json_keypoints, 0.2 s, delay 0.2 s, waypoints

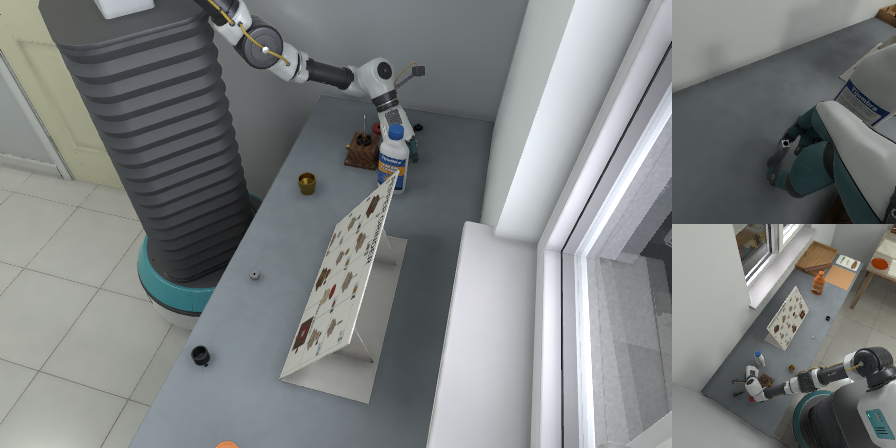R 491 -451 28, 34 -14 -93, -39 -92 0, 15, tips 15 25 125, 16 68 126, 6 44 74, -10 40 66, -22 39 60. Base. Camera -179 -1203 873, 33 57 -75, 86 -52 -2
{"arm": {"points": [450.4, -433.7, 139.3, 498.1, -434.7, 27.8, 484.3, -467.4, 27.8], "thumb": [15.4, 25.0, 124.7], "index": [15.5, 67.6, 125.6], "middle": [6.4, 43.5, 74.1], "ring": [-9.9, 39.9, 66.3], "little": [-21.5, 39.1, 60.0]}, "base": [0.0, 0.0, 0.000]}

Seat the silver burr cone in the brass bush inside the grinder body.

{"arm": {"points": [448.9, -432.8, 139.4, 496.0, -438.3, 28.4, 485.8, -462.4, 28.4], "thumb": [15.4, 32.0, 124.7], "index": [15.5, 62.6, 125.6], "middle": [6.5, 43.5, 74.3], "ring": [-9.2, 40.0, 66.1], "little": [-21.2, 39.2, 60.3]}, "base": [0.1, 0.0, 0.000]}
